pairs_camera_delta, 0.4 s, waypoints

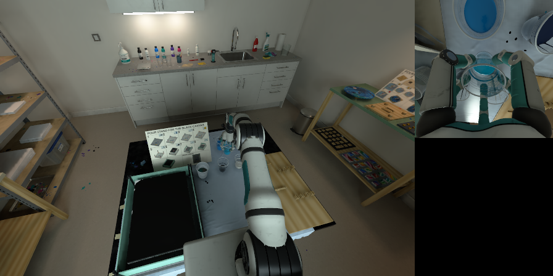R 148 59 1147, -1 72 70, 86 36 -37, 61, tips 0 -38 146, 36 -11 146, 22 31 147, -23 31 146, -36 -11 146. Base. Camera 961, 0 -72 -70

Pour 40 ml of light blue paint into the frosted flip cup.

position x=-1 y=+33 z=+31 rotation rx=+0.4 ry=+0.0 rz=-0.1 grip=-15 thumb thumb_x=+0 thumb_y=+6 thumb_z=-2 index index_x=-7 index_y=+2 index_z=-2 middle middle_x=-5 middle_y=-8 middle_z=-2 ring ring_x=+5 ring_y=-7 ring_z=-2 little little_x=+8 little_y=+2 little_z=-2 | base forward=+0 left=+0 turn_left=+0.0
